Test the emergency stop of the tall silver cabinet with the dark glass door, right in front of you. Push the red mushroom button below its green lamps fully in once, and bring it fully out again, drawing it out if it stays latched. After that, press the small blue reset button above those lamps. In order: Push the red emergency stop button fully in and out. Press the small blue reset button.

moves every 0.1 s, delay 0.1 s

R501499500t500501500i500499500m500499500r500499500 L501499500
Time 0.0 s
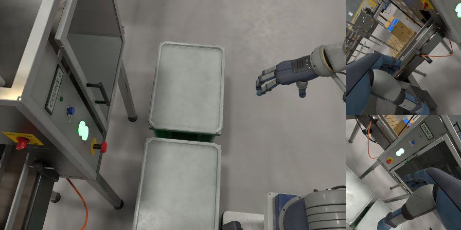C564 R566668342500600500401500511081t513490603i518589604m503590605r489590602e643614280 L498658248500600500599500489081t513510603i518411604m503411605r489410602e595599206

R497501499501502500500t500512501i500488501m500488500r500488500
R490503497503506499500t500511501i500486501
R481506496504510498500t500513500i500487500m500488500r500489500 L501500499
R473509496504514498500t500505500i500499500m500499500r500494500
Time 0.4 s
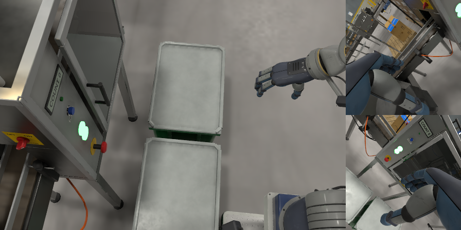C564 R563668342501600503401501517065t513500604i518576605m503579605r489579602e641613278 L498658248500600500599500489081t513510603i518411604m503411605r489410602e595599206

R465514496503516499500t501518499i500492500m500495499r500495500
R459518497502518501500t500507500i500496500m500498500
R455522498500519503500t501519498i500488499m500493499r500498500
R453524499498519505500t499494500i500502500m500498500
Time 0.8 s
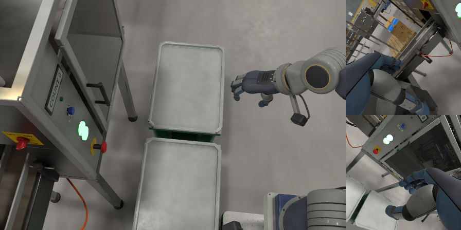C564 R547675341503600505409501541046t513513604i518570605m503574605r490573602e626605274 L498658248500600500599500489081t513510603i518411604m503411605r489410602e595599206

R453524499497518506500
R452524498497517507500
R453525497497516507500t500495500
R454525497498516508500
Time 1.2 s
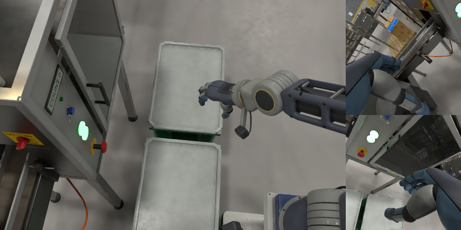C564 R525686340496600501423496563051t512508604i518572605m503572605r490573602e602599277 L498658248500600500599500489081t513510603i518411604m503411605r489410602e595599206

R454526496498516509500
R455528495499516509500
R456530495500515509500
R458531495500515510500
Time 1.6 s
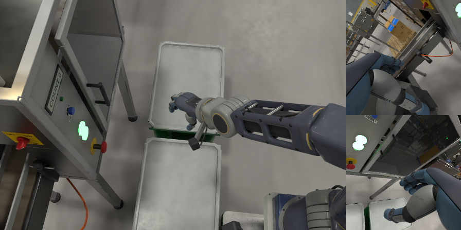C564 R502700339482598502443488581053t512507604i518572605m503572605r490573602e571601279 L498658248500600500599500489081t513510603i518411604m503411605r489410602e595599206

R461535496500516511500
R463537495501516512500
R466540495502515512500
R470542497501514514500
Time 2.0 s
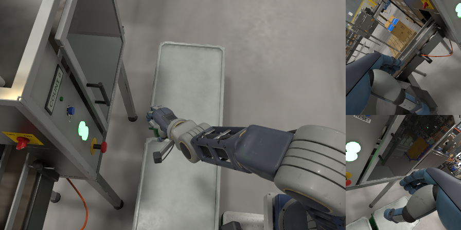C564 R485716338467594508466480592053t512507604i518572605m503572605r490573602e546611280 L498658248500600500599500489081t513510603i518411604m503411605r489410602e595599206

R473544498500512515500
R475544499498511516500
R477542498497509517500
R479540498496508518500
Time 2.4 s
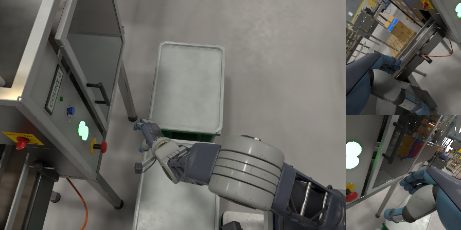C564 R473735338449585514487476596053t512507604i518572605m503572605r490573602e526628285 L498658248500600500599500489081t513510603i518411604m503411605r489410602e596599206

R481539499494507518500
R483537499493506518500
R483535499493504518500
R484534499493504518500
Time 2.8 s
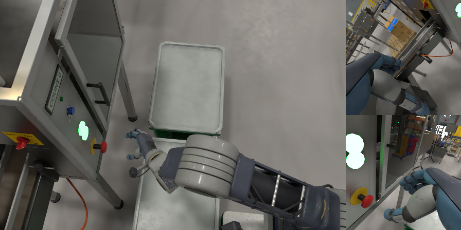C564 R464751337429570512501484599053t512507604i518572605m503572605r490573602e515646292 L498658248500600500599500489081t513510603i518411604m503411605r489410602e596599206

R484534500493504518500
R485534500493503518500
R485534499494502518500
R486533499495502517500
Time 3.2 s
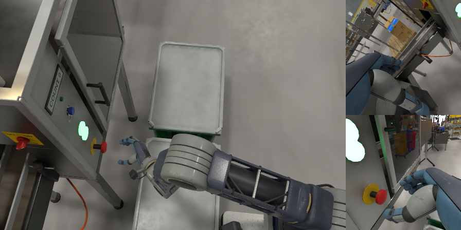C564 R457765337414550510509495599053t512507604i518572605m503572605r490573602e509666300 L498658248500600500599500489081t513510603i518411604m503411605r489410602e596599206

R488529499496502514500
R490524500498501511500
R494516500500500507500
R498506499500500503500
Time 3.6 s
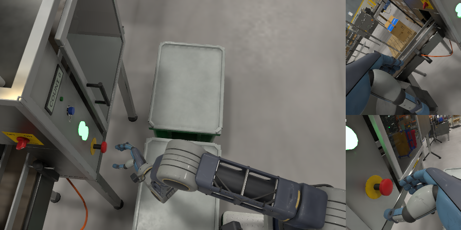C564 R452775337407535510511500599053t512507604i518572605m503572605r490573602e507682302 L498658248500600500599500489081t513510603i518411604m503411605r489410602e596599206

hold
hold
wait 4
R501498500
hold
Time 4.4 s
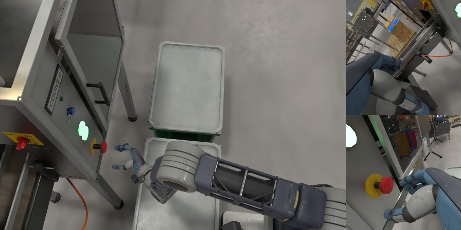C564 R452776337407534510511500599053t512507604i518572605m503572605r490573602e507683302 L498658248500600500599500489081t513510603i518411604m503411605r489410602e596599206

hold
R500499499
R492500500
R484501501
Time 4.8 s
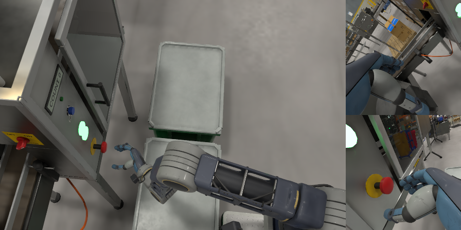C564 R450775337407534510511500599053t512507604i518572605m503572605r490573602e507683302 L498658248500600500599500489081t513510603i518411604m503411605r489410602e596599206

R482501502
R483499502
R486499501
R489499501
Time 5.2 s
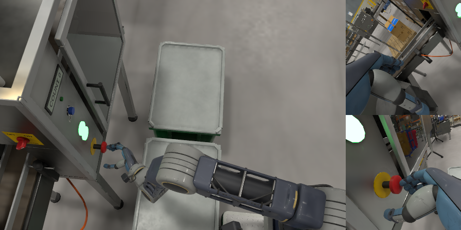C564 R443776338407534511511500599053t512507604i517572605m503572605r490573602e507685301 L498658248500600500599500489081t513510603i518411604m503411605r489410602e596599206

R490499501
R492499501
hold
hold
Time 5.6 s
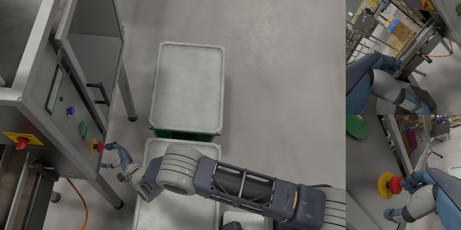C564 R441776339407534511512500599052t512507604i517571605m503572605r490573602e507686301 L498658248500600500599500489081t513510603i518411604m503411605r489410602e596599206

R503499499
R509499499i501501500
R511498508
R509496516
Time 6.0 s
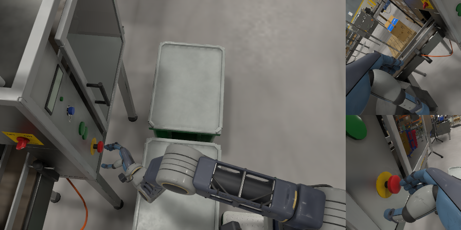C564 R443776338407534511511500599053t512507604i518572605m503572605r490573602e507686301 L498658248500600500599500489081t513510603i518411604m503411605r489410602e595599206

R504496518
R500497516
R499498510
hold
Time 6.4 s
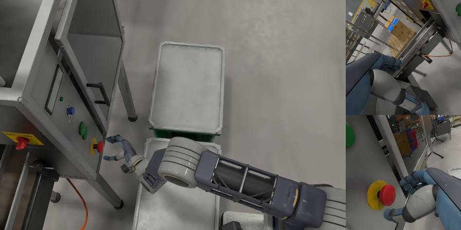C564 R444775346407535510511500599053t512507604i518572605m503572605r490573602e508685305 L498658248500600500599500489081t513510603i518411604m503411605r489410602e596599206

hold
hold
R493499501
R485499502t500502500i500499500r500498500
R484499501t501507500i500496500m500498500
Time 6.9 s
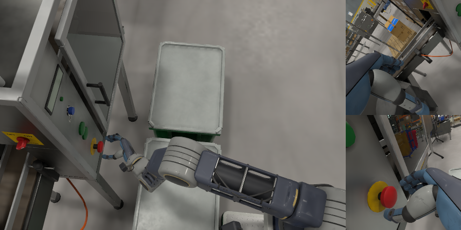C564 R440775347407534510511500599053t512507604i518572605m503572605r490572602e508686305 L498658248500600500599500489081t513510603i518411604m503411605r489410602e596599206

R488498500t500501500i500499500m500500501
R494498500i500499500m500498500
Rt500498500
hold
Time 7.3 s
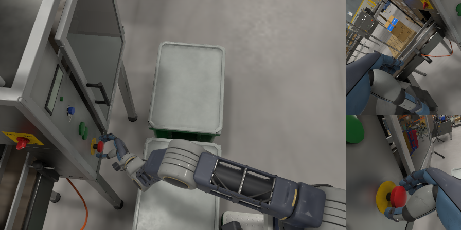C564 R437775347407534510511500599049t513509604i518570605m503571605r490571602e508687305 L498658248500600500599500489081t513510603i518411604m503411605r489410602e596599206

Rt500506500i500494500m500494500r500494500
Rt500502500i500497500m500496500
Rt500511499i500494500r500494500
Rt500504500i500496500m500496500r500496500
Rt500504500i500495500m500495500r500495500
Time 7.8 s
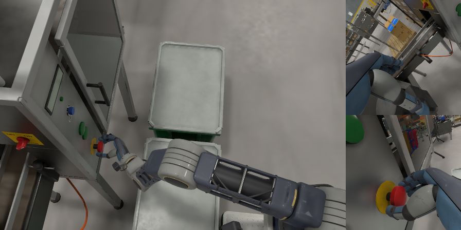C564 R437775347407534510511500599039t513514604i518565605m503566605r490565602e508687305 L498658248500600500599500489081t513510603i518411604m503411605r489410602e596599206

R500499500t500498500i500501500r500495500
Rt500508499i500496500m500499500
Rt502523495i499488498m500496499
R501499499t503536488i499480495m500491498
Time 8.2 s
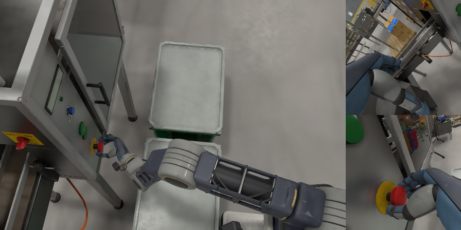C564 R437775347407534510511500599035t513516604i518563605m503564605r490559602e508687305 L498658248500600500599500489081t513510603i518411604m503411605r489410602e596599206

Rt503536486i499479494m500489497
Rt503536485i499477493m501487496r500498500
R505499500t503535486m501486496
R508499500
R511500500
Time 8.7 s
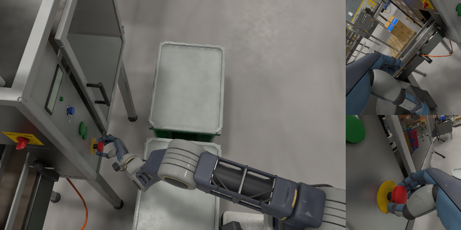C564 R437775346407534510511500599033t513518604i518563605m503564605r490558602e508687305 L498658248500600500599500489081t513510603i518411604m503411605r489410602e596599206

R512499500t503532488i499479494m501487496
R510499500t502529490i499481495m501489497
R508500500t502527491i499483496
Rt501525492i499484496m500490497
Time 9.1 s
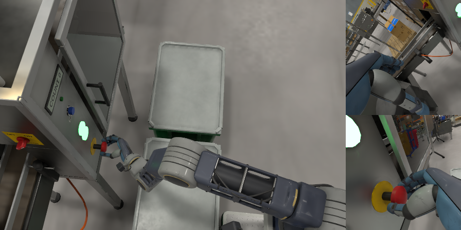C564 R440775346407534510510500599033t513518604i518563605m503564605r490558602e508686305 L498658248500600500599500489081t513510603i518411604m503411605r489410602e596599206

Rt500523493
Rt500522494i499485497m500491498
Rt500521494
Rt500516496i500489498m500494498
Rt500506499i500496499m500498499
Rt500499500i500501500m500501500r500501500
Rt500497500i499503500m500503500r500504500
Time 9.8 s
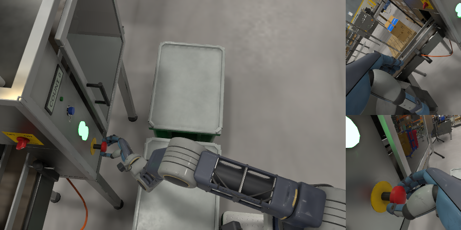C564 R441775346407534510511500599036t514516605i518564606m503564606r490557602e508686305 L498658248500600500599500489081t513510603i518411604m503411605r489410602e596599206

Rt499496500i499505500m500505500r500506500
Rt499488499i500512499m500510499r500512500
Rt499490500i500507500m500505500r500512500
Rt499495500i500502500
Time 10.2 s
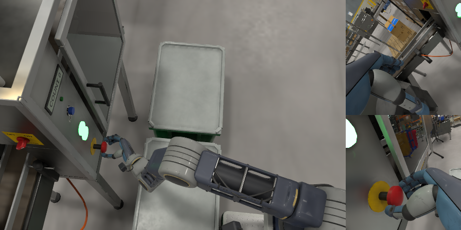C564 R442775346407534510511500599052t514508604i518573605m503572605r490567603e508685305 L498658248500600500599500489081t513510603i518411604m503411605r489410602e596599206

R502498499t499500500
R509497498
R517494497
R523485496501499500500t500501500
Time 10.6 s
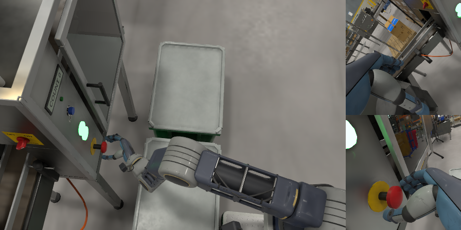C564 R443775346407535510511500599054t513505604i518572606m503572606r490573602e508685305 L498658248500600500599500489081t513510603i518411604m503411605r489410602e596599206

R524474495
R521463494502497499500e504461495
R516455493503496498500
R510450492503496497500
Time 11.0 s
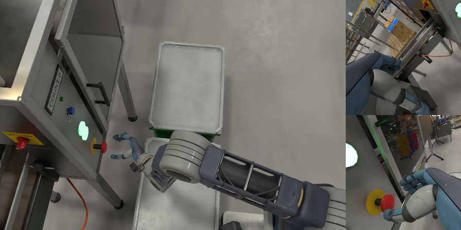C564 R452765344407535509509498600054t513506604i518572606m503572606r490573602e509673305 L498658248500600500599500489081t513510603i518411604m503411605r489410602e596599206

R506449493503496497500
R501448494503496498500
R498449495503496498500
R496448495503496497500
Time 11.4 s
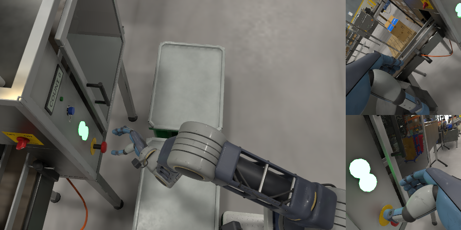C564 R455741340408539504502493600053t513506604i518572606m503572606r490573602e517647300 L498658248500600500599500489081t513510603i518411604m503411605r489410602e595599206

R494448495504495497500
R492449495504495498500
R490450496503496498500
R488454497503496498500
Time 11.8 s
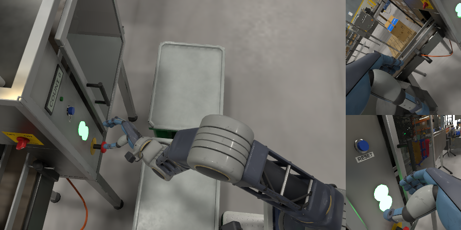C564 R452722339409542501496488599053t513506604i518572606m503572606r490573602e524634296 L498658248500600500599500489081t513510603i518411604m503411605r489410602e595599206

R488459499502497498500
R489468500502497498500
R490476500
R494487500501499500500
